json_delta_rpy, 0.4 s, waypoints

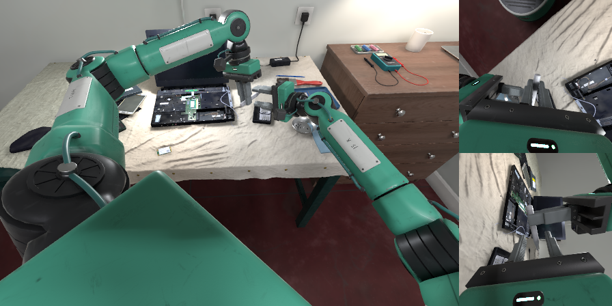R 609 381 175, 0 97 -26, 0 26 97, 40. L 568 396 177, 0 -27 -96, 0 96 -27, 11. Camera 113 56 579, 48 44 -76, 67 -74 0

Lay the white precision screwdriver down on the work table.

{"right": {"position": {"x": 0.5, "y": -67.9, "z": 18.4}, "rotation": {"roll": 0.3, "pitch": -0.3, "yaw": -0.1}, "grip": 0.55}, "left": {"position": {"x": -9.3, "y": 7.3, "z": -18.7}, "rotation": {"roll": 2.7, "pitch": 2.0, "yaw": 16.7}, "grip": 0.00}}
